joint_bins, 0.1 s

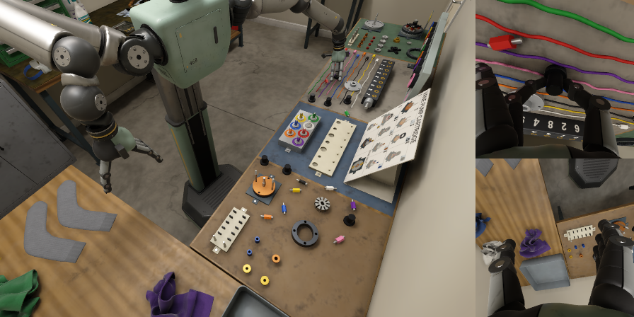R joints 16 131 -12 129 -68 34 36, 325 -454 1268, 0 0 -100, 0 100 0, 126, tips 0 -75 145, 23 74 147, 0 74 147, -23 74 147. L joints 60 78 -119 38 -23 39 9, 323 840 913, 23 3 -97, -33 94 -5, 21, tips 0 20 145, 23 -97 134, 0 -19 146, -23 -97 134. Torso joints 896. Base. Camera 822 -515 1789, -46 42 -78, 73 68 -6

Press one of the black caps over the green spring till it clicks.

128 128 128 128 128 128 128 255 128 128 128 128 128 128 128 128 128 128 128 128 141 133 126 135 116 123 119 13 128 127 128 128 129 129 128 128 128 128 129 129 128 128 128 128
